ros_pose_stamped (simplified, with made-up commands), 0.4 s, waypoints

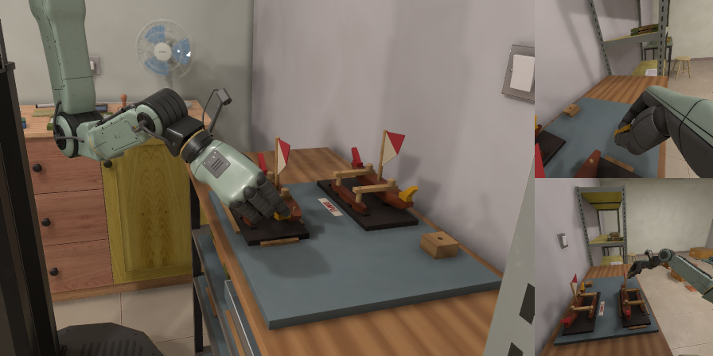R 496 -375 952, 68 17 -71, 23 -97 -2, 0, tips 20 42 148, 22 68 150, 8 54 76, -14 51 68. Camera 337 -1093 1293, 17 92 -36, 98 -17 3
pose: {position: {x: 0.4959, y: -0.3755, z: 0.9522}, orientation: {x: -0.920, y: -0.101, z: -0.374, w: 0.052}}
gripper: {position: 0.0000}
thumb: {thumb_x: 0.0197, thumb_y: 0.0424, thumb_z: 0.1482}
index: {index_x: 0.0219, index_y: 0.0676, index_z: 0.1498}
middle: {middle_x: 0.0081, middle_y: 0.0540, middle_z: 0.0760}
ring: {ring_x: -0.0136, ring_y: 0.0514, ring_z: 0.0676}

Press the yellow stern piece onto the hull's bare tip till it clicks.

pose: {position: {x: 0.5064, y: -0.3637, z: 0.9640}, orientation: {x: -0.876, y: -0.301, z: -0.354, w: 0.130}}
thumb: {thumb_x: 0.0208, thumb_y: 0.0541, thumb_z: 0.1440}
index: {index_x: 0.0239, index_y: 0.0553, index_z: 0.1450}
middle: {middle_x: 0.0081, middle_y: 0.0537, middle_z: 0.0761}
ring: {ring_x: -0.0136, ring_y: 0.0514, ring_z: 0.0675}
